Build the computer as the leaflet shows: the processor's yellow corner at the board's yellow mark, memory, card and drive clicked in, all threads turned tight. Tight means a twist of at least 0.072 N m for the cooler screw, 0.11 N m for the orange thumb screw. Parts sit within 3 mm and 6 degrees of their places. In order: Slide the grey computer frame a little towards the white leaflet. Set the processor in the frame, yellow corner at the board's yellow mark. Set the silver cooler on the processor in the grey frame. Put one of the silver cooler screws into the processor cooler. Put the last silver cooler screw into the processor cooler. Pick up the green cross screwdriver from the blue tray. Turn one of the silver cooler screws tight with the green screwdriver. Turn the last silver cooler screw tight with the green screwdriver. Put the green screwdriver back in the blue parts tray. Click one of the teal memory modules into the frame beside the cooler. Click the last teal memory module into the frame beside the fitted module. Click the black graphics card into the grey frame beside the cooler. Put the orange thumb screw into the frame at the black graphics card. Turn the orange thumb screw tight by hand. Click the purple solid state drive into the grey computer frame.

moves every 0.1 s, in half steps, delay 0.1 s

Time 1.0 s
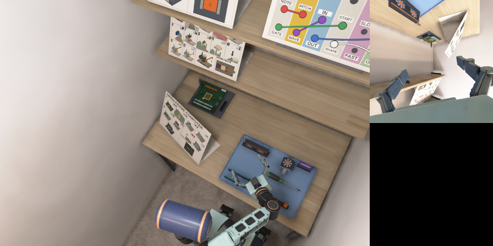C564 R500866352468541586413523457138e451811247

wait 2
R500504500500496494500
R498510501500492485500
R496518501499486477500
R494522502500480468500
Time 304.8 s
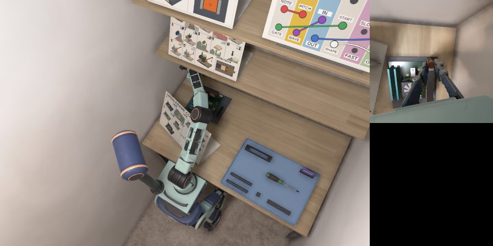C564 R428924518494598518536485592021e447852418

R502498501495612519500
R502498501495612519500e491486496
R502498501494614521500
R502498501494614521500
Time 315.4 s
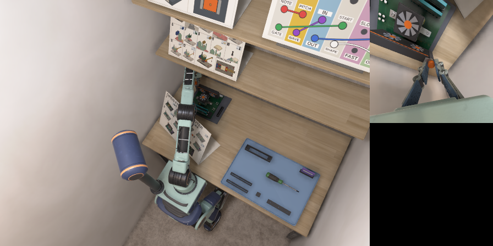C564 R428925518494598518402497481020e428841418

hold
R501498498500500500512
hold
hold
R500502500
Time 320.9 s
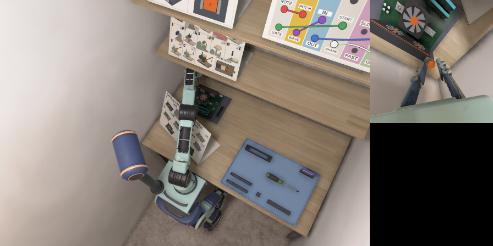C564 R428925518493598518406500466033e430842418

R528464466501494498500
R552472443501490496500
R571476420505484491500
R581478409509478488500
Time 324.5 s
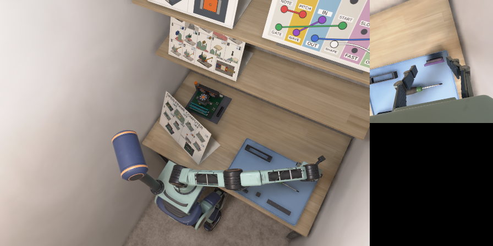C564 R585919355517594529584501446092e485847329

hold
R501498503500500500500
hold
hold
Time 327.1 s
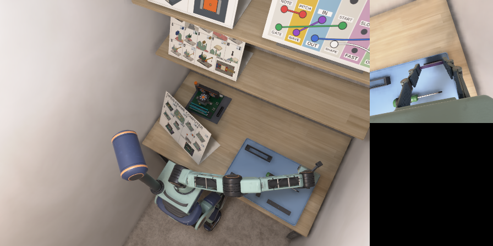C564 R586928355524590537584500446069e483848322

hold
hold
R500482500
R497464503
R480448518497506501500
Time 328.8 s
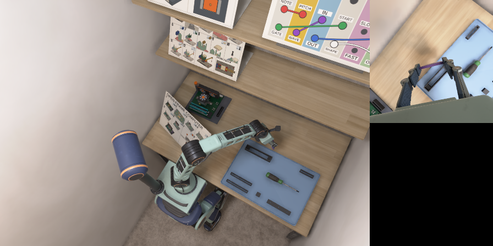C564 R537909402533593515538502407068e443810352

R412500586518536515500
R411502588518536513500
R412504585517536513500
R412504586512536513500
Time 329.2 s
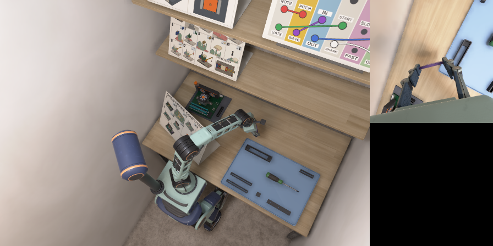C564 R517909421528594518510516402068e435808357

R412506585508536514500
R412508585500536511500e503506531
R412508585493536508500
R412508586486534503500
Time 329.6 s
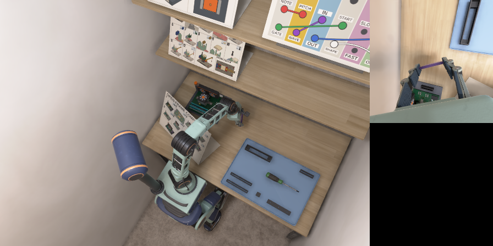C564 R497911440525596513482518403068e432808363

R412512585483532500500
R415514583480532497500
R415516583479528494500
R422518575483522494500
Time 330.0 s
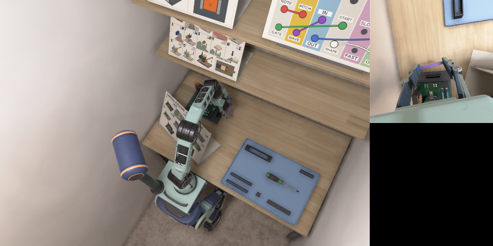C564 R478913458527596493459505409068e435814381

R434520563489518494500
R454524542495510496500
R476526523
R493516508
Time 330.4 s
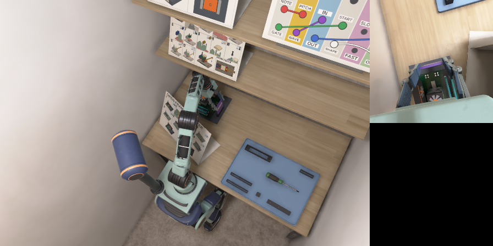C564 R465919470529594482449499414068e434824399

hold
R500500500
R500500500500502500500
hold
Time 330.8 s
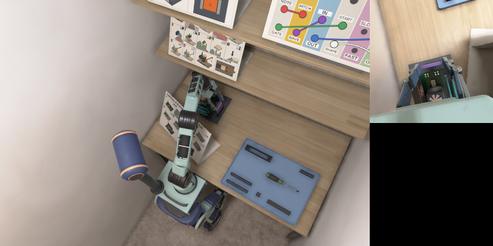C564 R465920471529594483449500414068e434825400

hold
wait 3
R497506501
R497514501498498499500
hold
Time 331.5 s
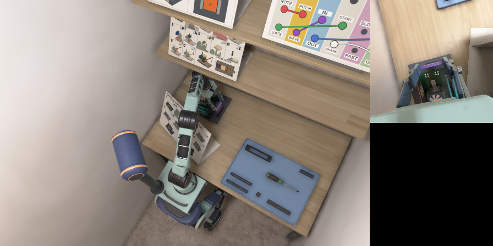C564 R465921471529594482449500414068e434825400

hold
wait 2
R499500502
hold
hold
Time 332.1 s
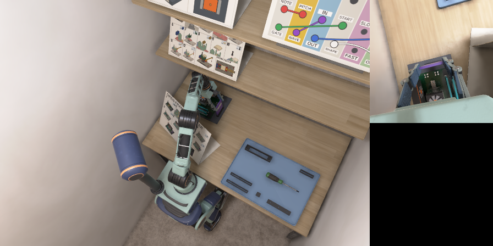C564 R465922471529594482449499414068e434826401

R500500500
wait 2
R500504500
R500510500
R500514500
R500512500
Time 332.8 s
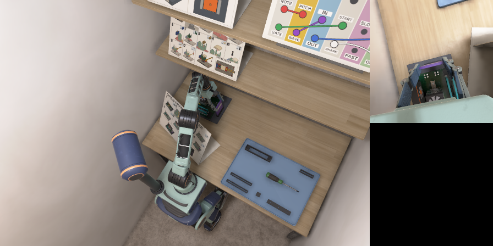C564 R465923471529594482449499414068e434826402

R499508502
Re507502498
hold
R500500500502500501500
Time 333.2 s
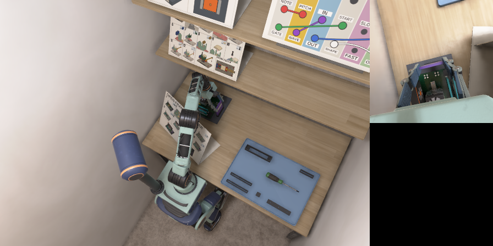C564 R465925471530594482449499414068e434827402

hold
hold
R500504500
R500510500
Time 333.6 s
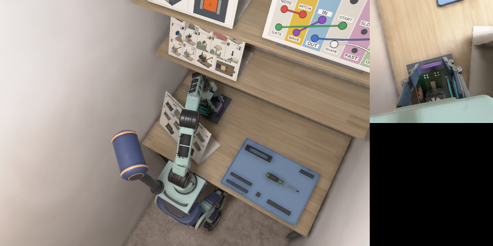C564 R465925471530594482449500414068e435827402

R500514500
R499516502
R499518502
R502524501
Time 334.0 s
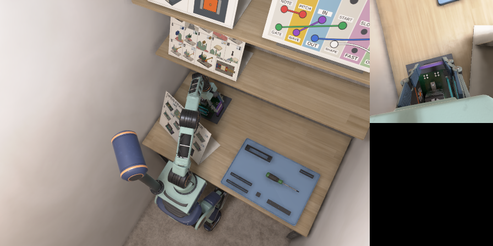C564 R465926471530594482449500414068e435827403

hold
hold
R500508500
R500496500
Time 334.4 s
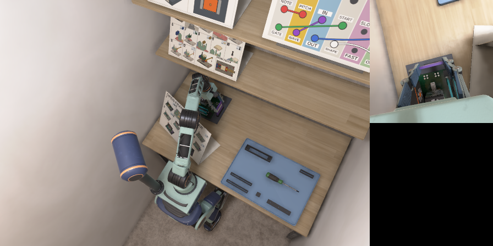C564 R465926471530594482449500414068e435827403

R500492500
hold
hold
R500496500498500499517
R500498500
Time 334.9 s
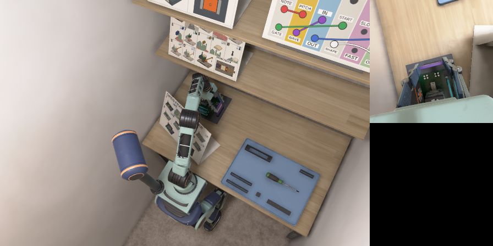C564 R465926471530594482449500414068e435827402

R500500500499500502500
hold
hold
hold
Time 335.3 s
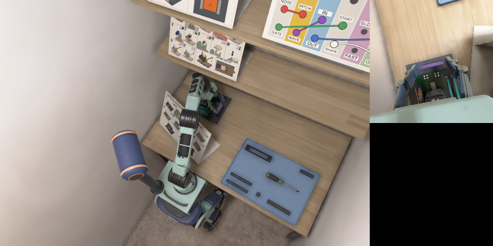C564 R465926471529594482449499414086e435827402

hold
hold
R495486502
R490470505
R486458503504498500500
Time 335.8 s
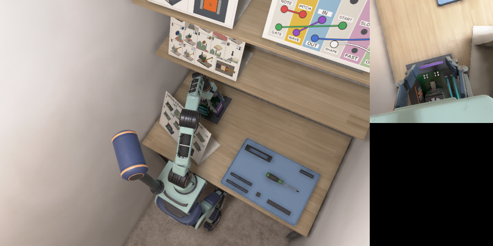C564 R464924471529594482449499414086e435827402

R487456499510498502500
R490458488521498508500
R491466478532496512500
R492470469539496515500
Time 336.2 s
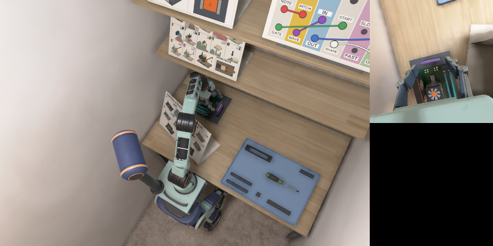C564 R462915470526596493450508414086e432821395

R491476467539496515500
R491482467536496513500
R491484467530496511500
R490486469521496508500
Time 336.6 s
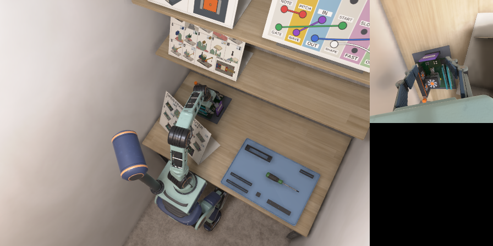C564 R460910463516596522451527417086e426809372

R491490473511498504500
R495494485
hold
R500502500
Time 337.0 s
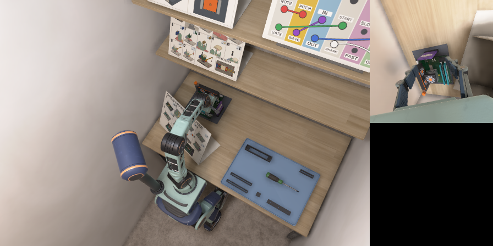C564 R458908458514594530452533419086e420806362

R498502499500500500500
hold
R500500500
hold
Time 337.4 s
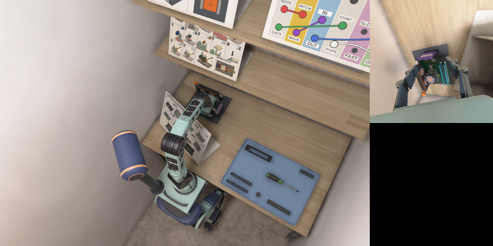C564 R458908458514594530452533419086e420806362

hold
hold
hold
hold
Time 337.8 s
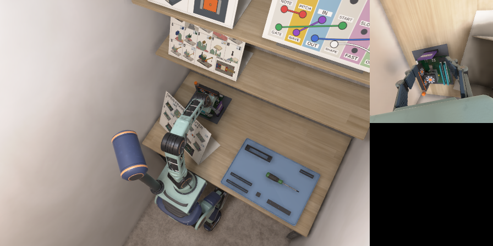C564 R458908458514594530452533419086e420806362

hold
hold
hold
hold
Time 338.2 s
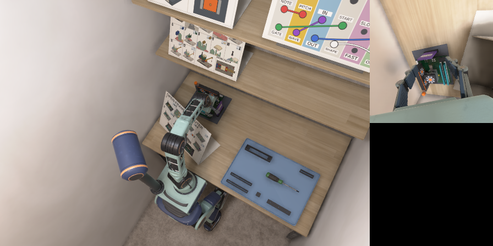C564 R458908458514594530452533419086e420806362

done
